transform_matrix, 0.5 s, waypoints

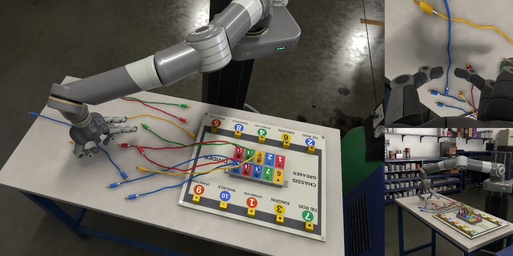R 339 -606 51, -4 6 -100, -50 86 7, 23, tips 0 -24 158, 30 124 158, 0 22 160, -30 125 156. Base. Camera 910 -408 919, -55 12 -83, 22 97 0
matrix: -0.866 -0.498 -0.038 0.339 -0.500 0.864 0.063 -0.606 0.001 0.073 -0.997 0.051; gripper: 0.023; thumb: 0.000 -0.024 0.158; index: 0.030 0.124 0.158; middle: 0.000 0.022 0.160; ring: -0.030 0.125 0.156
base: 0.000 0.000 0.000

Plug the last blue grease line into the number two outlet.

matrix: -0.713 -0.701 -0.031 0.440 -0.701 0.712 0.035 -0.550 -0.002 0.047 -0.999 0.047; index: 0.030 0.125 0.157; ring: -0.030 0.125 0.157
